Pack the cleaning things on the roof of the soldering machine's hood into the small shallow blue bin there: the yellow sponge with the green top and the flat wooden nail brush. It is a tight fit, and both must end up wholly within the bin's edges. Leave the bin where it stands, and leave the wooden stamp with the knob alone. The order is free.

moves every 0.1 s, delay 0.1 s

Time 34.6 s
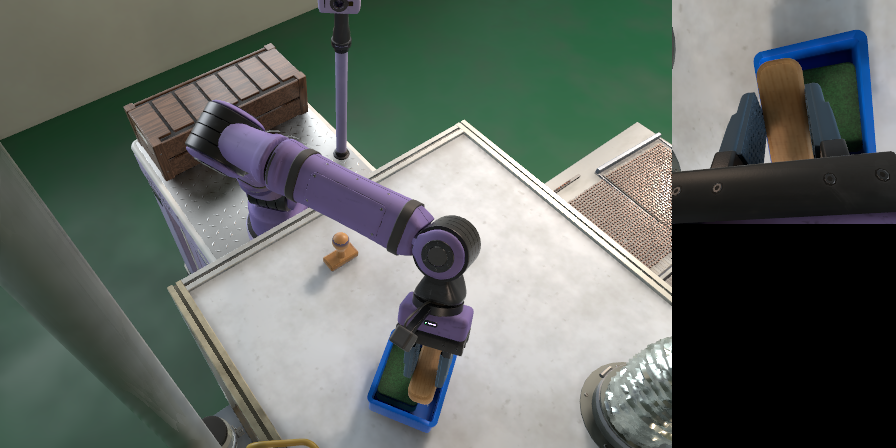C554 R531691318491581442409517537035e453661410

R504516501
R502512500
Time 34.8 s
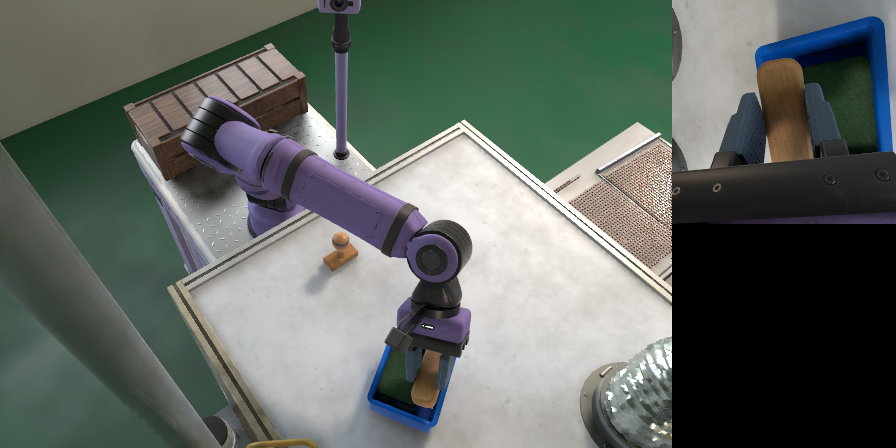C554 R533695318497579439410525537035e451660411

R500507501500500500512
hold
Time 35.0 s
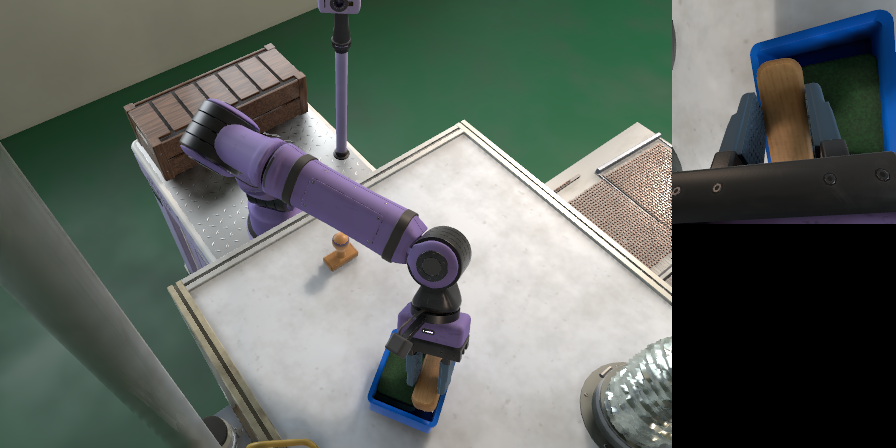C554 R533698318498579439411526537036e450661411

R500499502
hold
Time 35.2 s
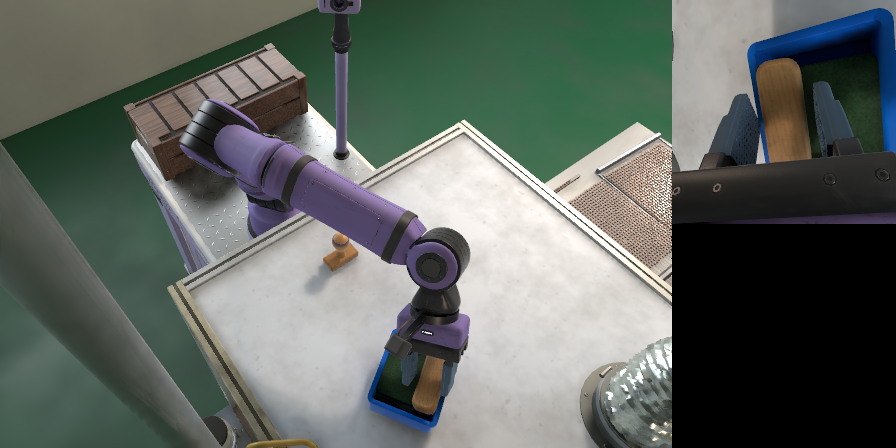C554 R533699318498579438411526537047e450661411

hold
hold
R498490503504499498500
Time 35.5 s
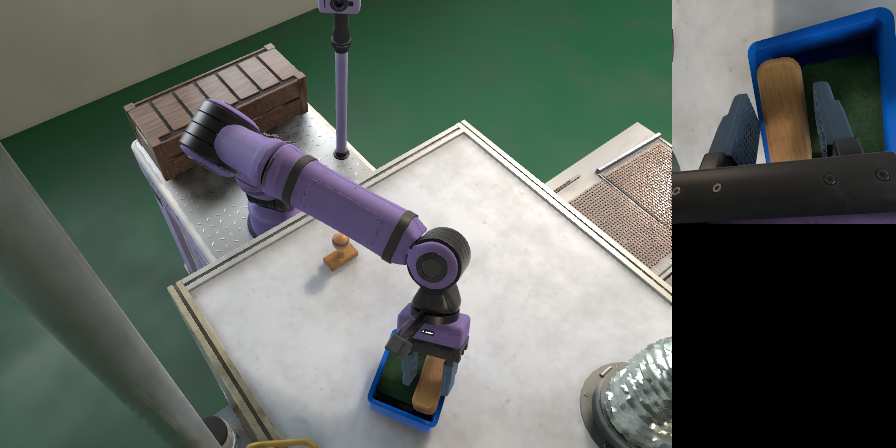C554 R533699318498579438411526537047e450661411

R497482504508497495500
R498483504512495492500
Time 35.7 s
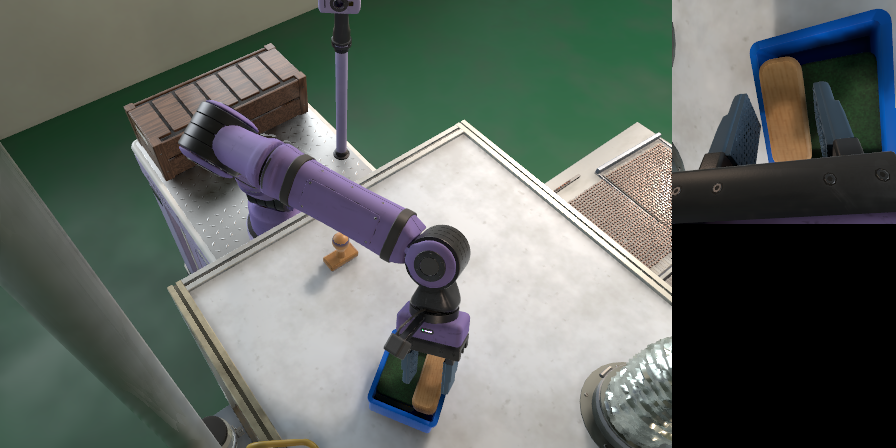C554 R533697318499580440411526537047e450661410

R501490504516494490473
R498497505519493489500
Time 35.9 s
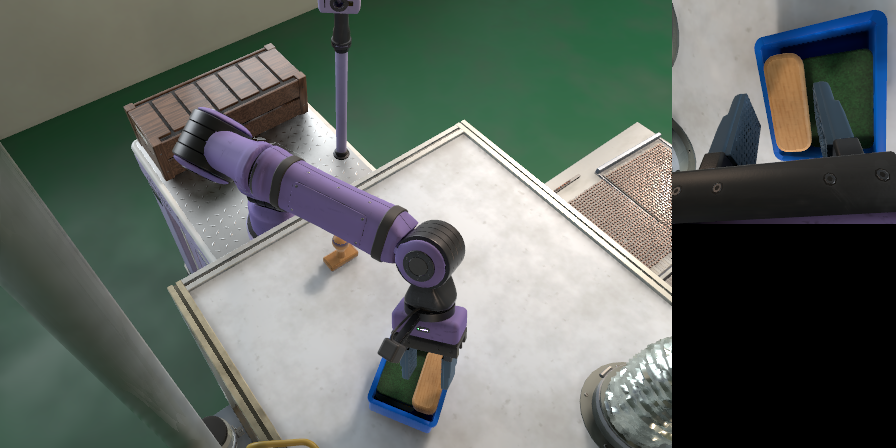C554 R533693319508586450411529536047e447663408

R495501508520493489500e484517479
R496503508520493488500e486519478
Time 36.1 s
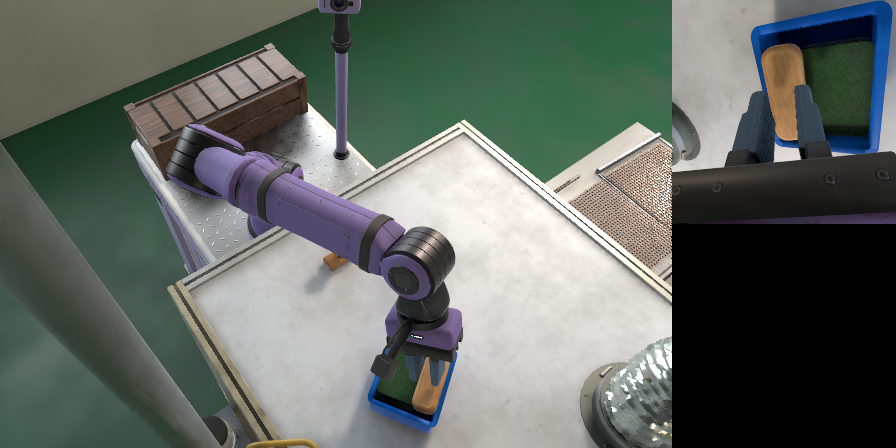C554 R532693320517592464412531535020e444667403

R500506506519493489500
R501510503512495493500
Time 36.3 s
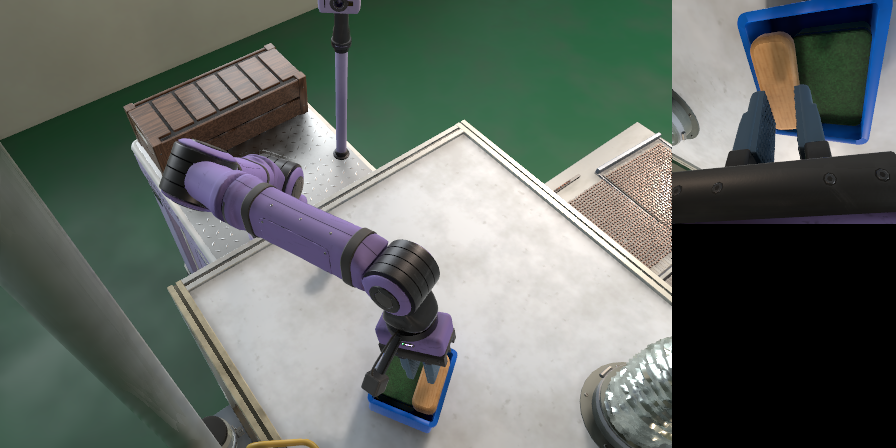C554 R531694321527594479413533536020e441671398

R501513503
R501514503
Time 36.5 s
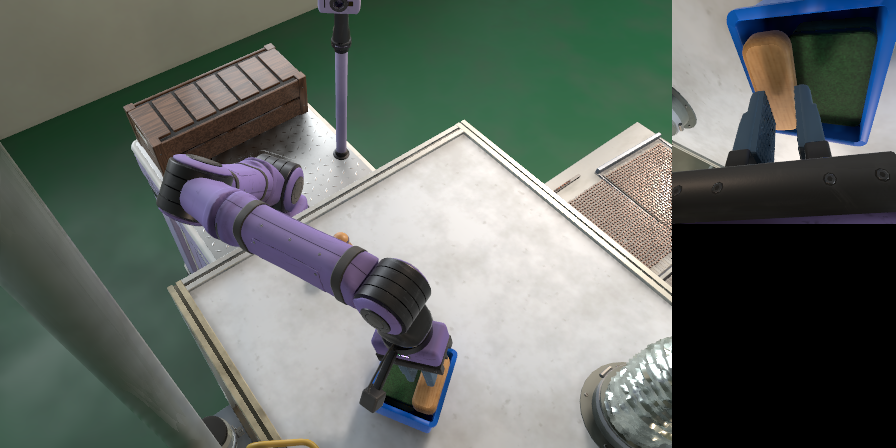C554 R532696322531594487413534535020e439675394

R500514502
R500513501
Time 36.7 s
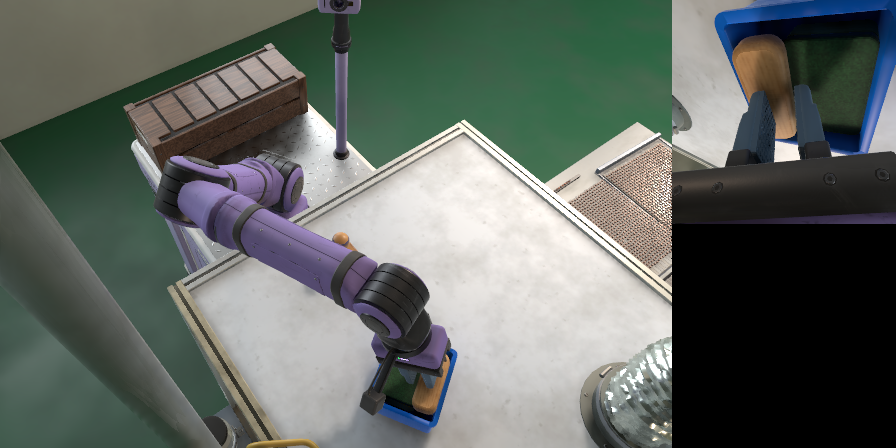C554 R532700322531594487413534535020e438675394

R500511501
R499512502
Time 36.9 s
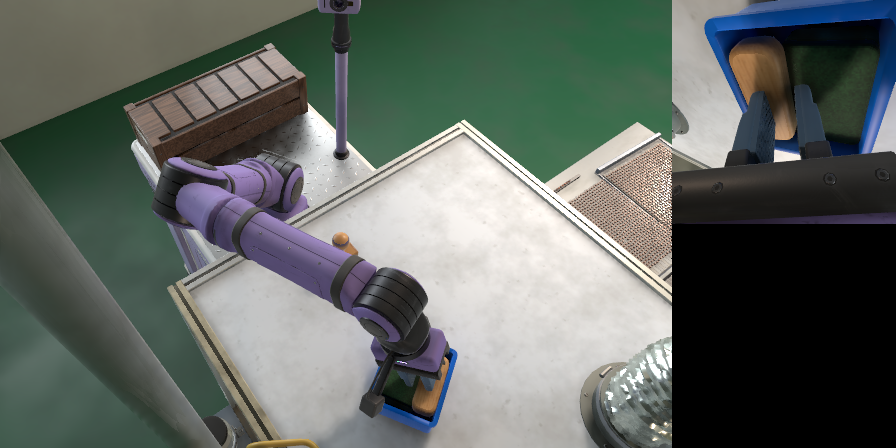C554 R532702322532594486413535535021e437676393

R499512502
R499512501
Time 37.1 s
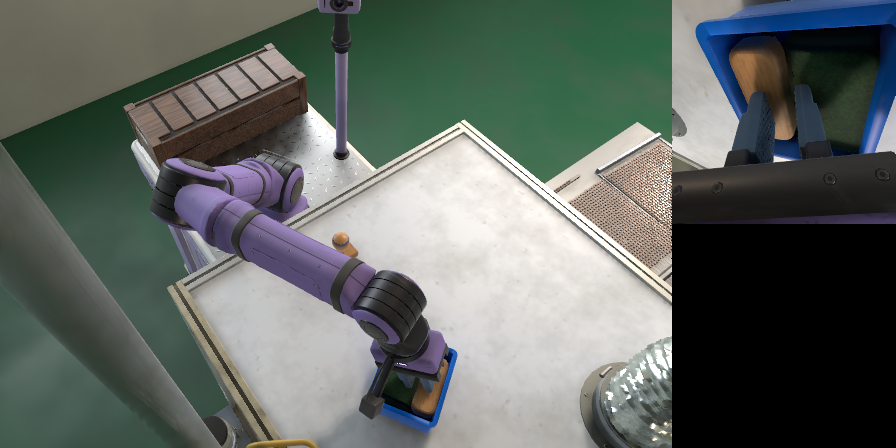C554 R532703322532594486413535535021e436676393

R499512501
R498511501501500503500
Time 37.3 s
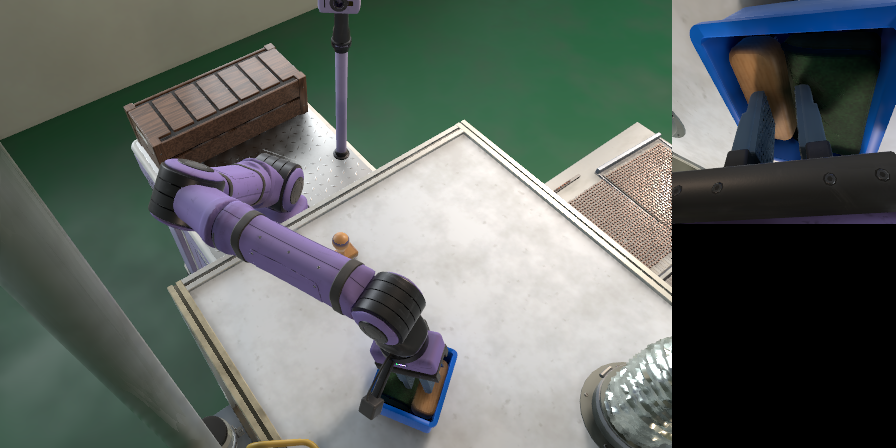C554 R532705322532594486413535535021e436677393

R497510502502500505504
R496510502503500506500
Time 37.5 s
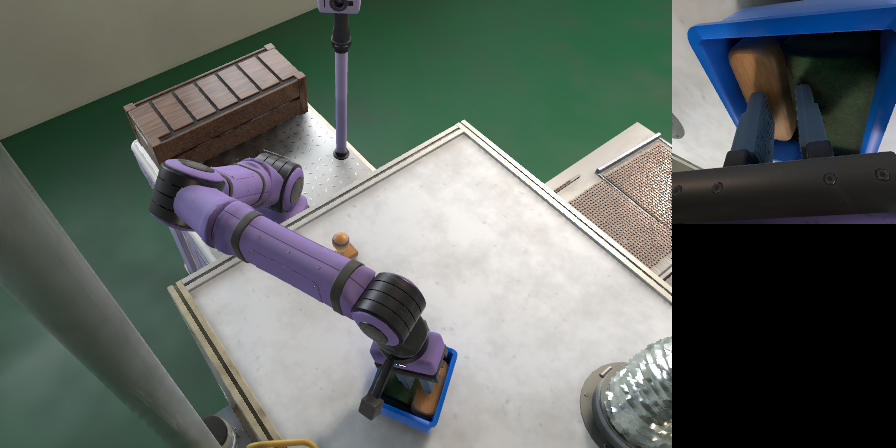C554 R532705322532594486413535535022e436677393

R497509502503500507504
R496509502503500509500
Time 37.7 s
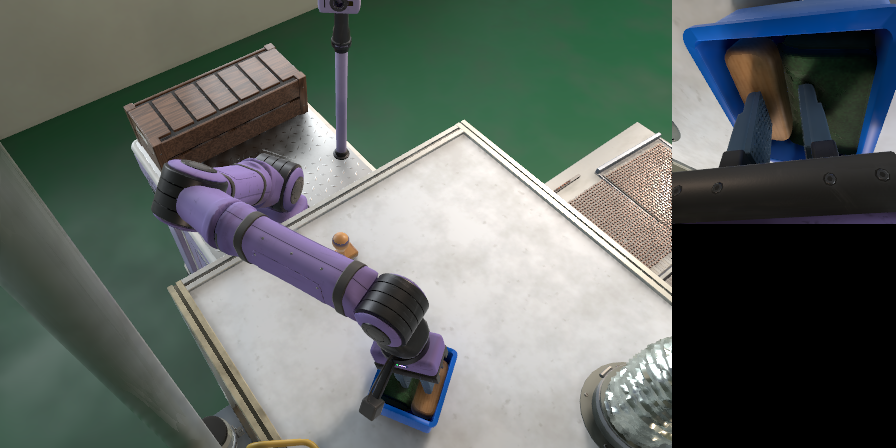C554 R531705322528595488412531536029e437677392

R497509502503500510505
R497508502505500513500
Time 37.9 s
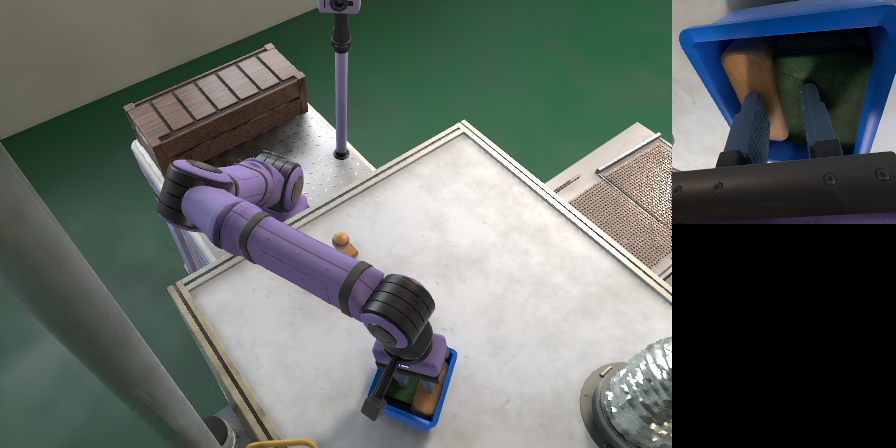C554 R531705322523597490410525536032e439677392

R498507501506501515500
R498506502506501516500
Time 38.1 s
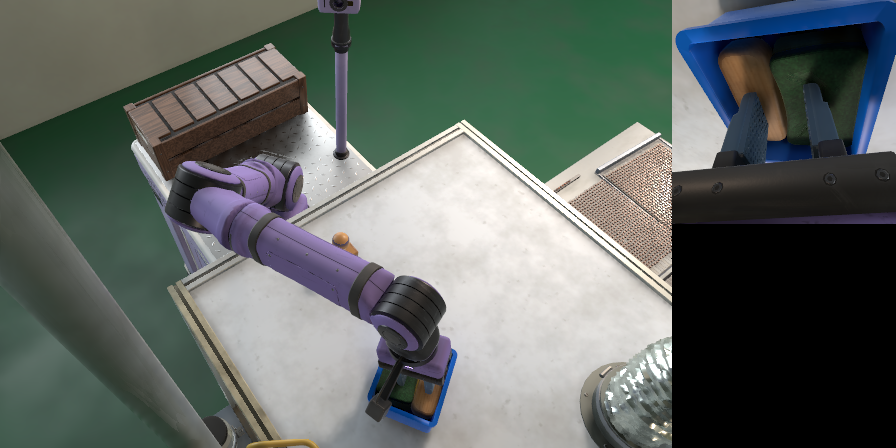C554 R530705322515599494409516537033e443677391

R498506502506500515500
R499507501504500510500
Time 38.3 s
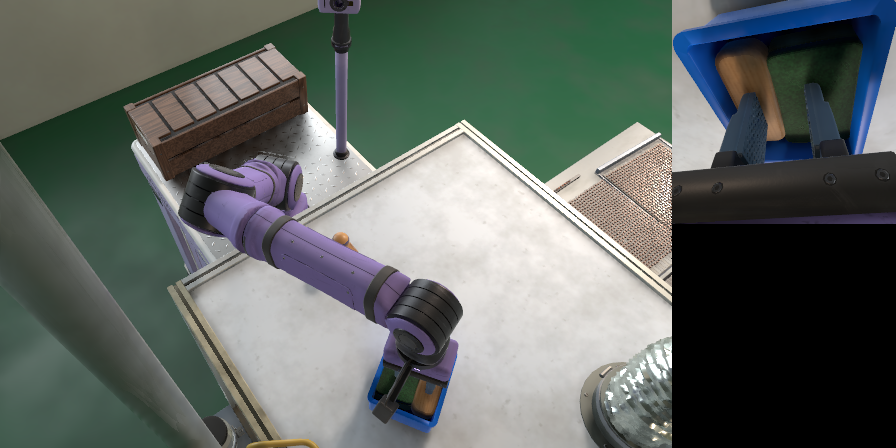C554 R530704323505600498408505538035e449677390

hold
R498508501500500503500
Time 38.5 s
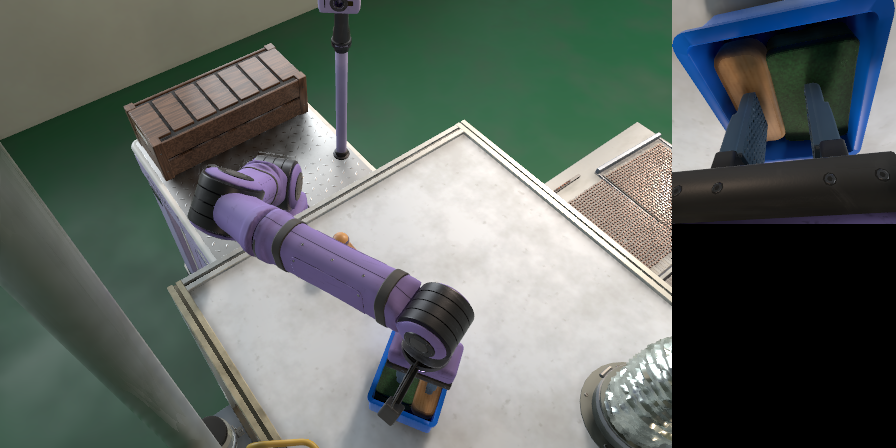C554 R530704323501600500408501538035e452678389

hold
R499507501
